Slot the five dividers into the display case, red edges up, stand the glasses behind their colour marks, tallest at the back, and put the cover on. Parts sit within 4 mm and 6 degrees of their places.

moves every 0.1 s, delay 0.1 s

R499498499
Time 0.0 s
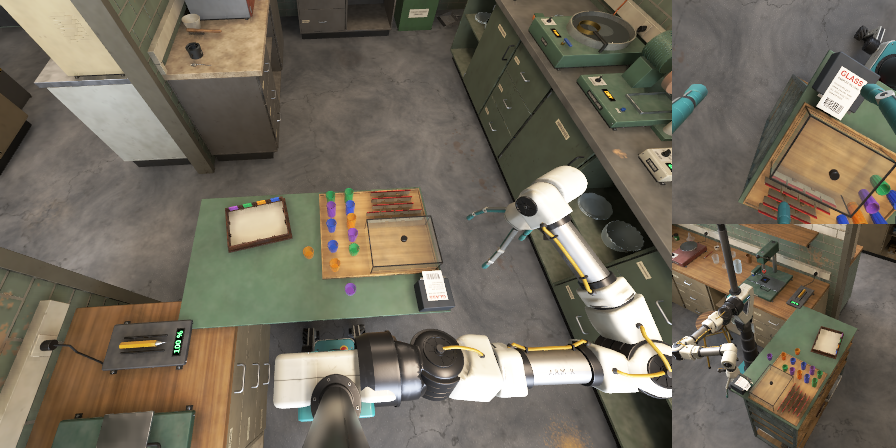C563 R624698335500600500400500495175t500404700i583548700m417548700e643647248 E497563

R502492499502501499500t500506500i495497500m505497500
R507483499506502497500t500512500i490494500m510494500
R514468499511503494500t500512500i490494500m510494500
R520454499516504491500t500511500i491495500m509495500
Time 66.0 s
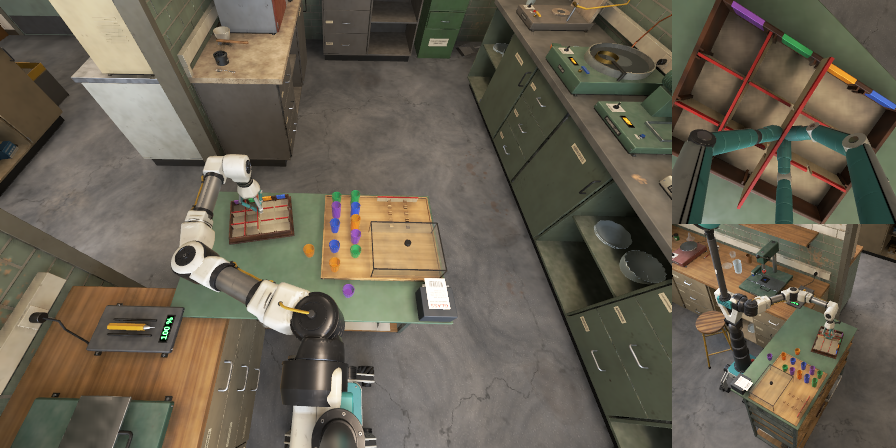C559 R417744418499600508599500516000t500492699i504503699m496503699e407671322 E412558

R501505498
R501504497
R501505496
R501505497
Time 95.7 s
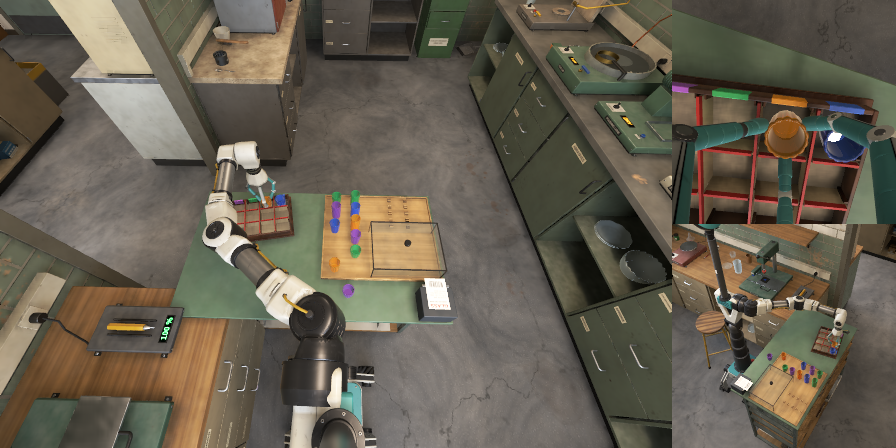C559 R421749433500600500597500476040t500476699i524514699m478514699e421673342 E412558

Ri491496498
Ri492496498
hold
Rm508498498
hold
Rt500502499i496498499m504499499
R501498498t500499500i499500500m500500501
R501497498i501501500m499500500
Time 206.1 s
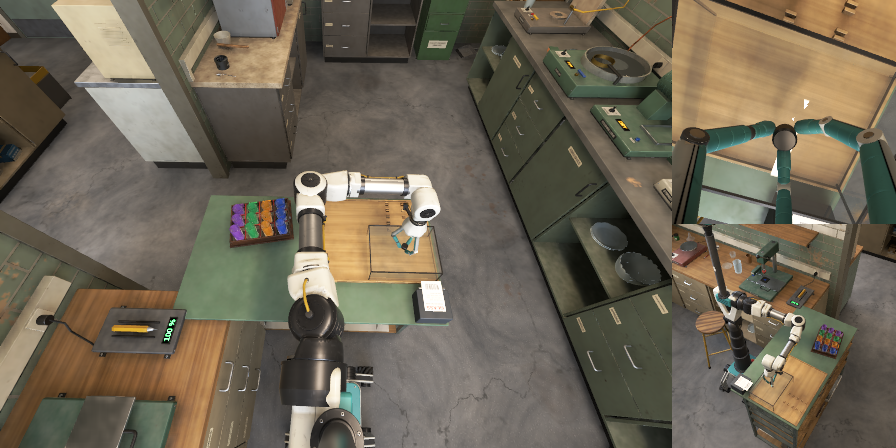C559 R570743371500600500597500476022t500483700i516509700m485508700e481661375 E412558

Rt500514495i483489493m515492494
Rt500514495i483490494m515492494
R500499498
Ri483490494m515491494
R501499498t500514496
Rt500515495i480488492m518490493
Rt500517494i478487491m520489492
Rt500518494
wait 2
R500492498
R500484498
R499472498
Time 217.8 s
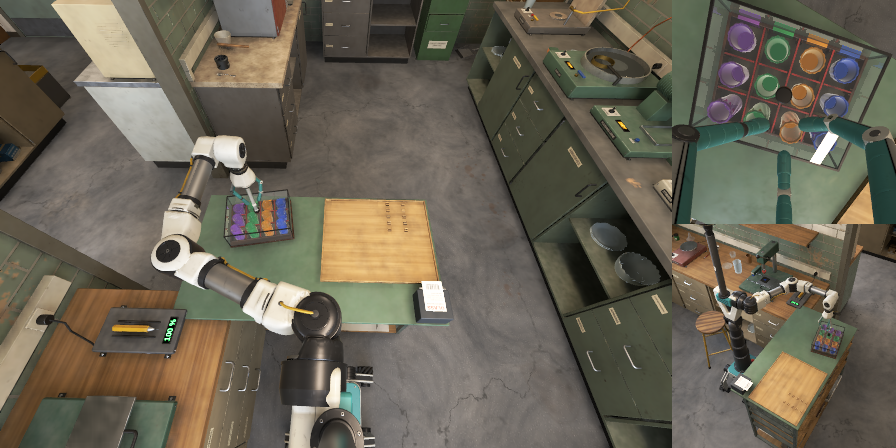C559 R420719407498600502600502493036t500475700i521512700m479512699e402656317 E412558

R525490456
R520493466
R513495479
hold
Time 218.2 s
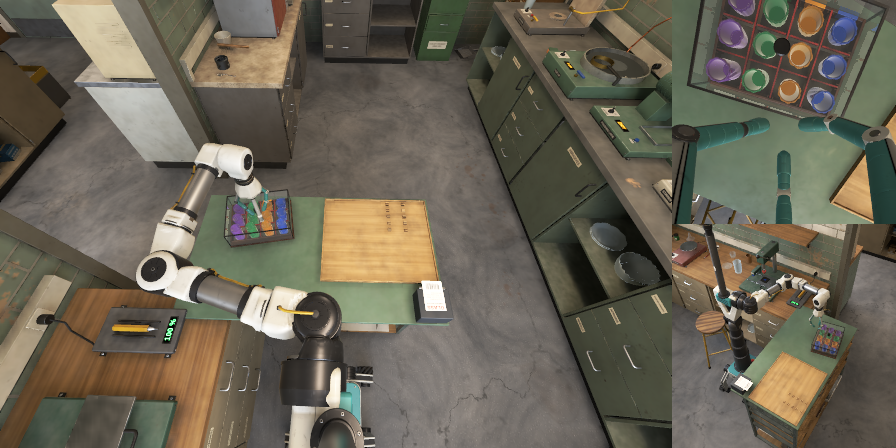C559 R428715393498600502600502493036t500475700i521512700m479512699e399656307 E412558

hold
hold
hold
hold
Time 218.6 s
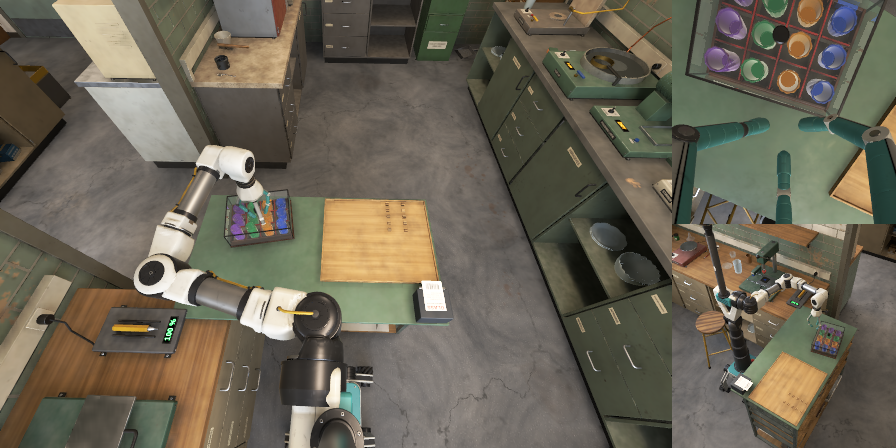C559 R430715390498600502600502493036t500475700i521512700m479512699e398656306 E412558

hold
R501499499
hold
hold
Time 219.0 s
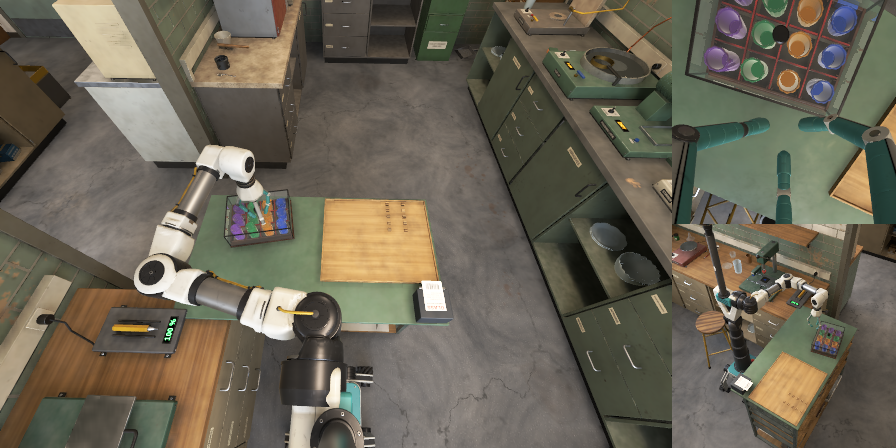C559 R430715390498600501600502493036t500475700i521512700m479512699e398656306 E412558

hold
hold
hold
hold
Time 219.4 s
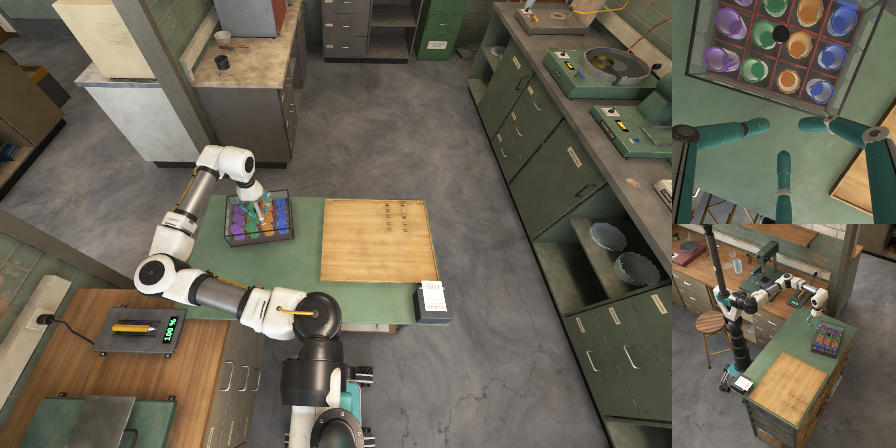C559 R429715390498600501600502493036t500475700i521512700m479512699e398656306 E412558

done
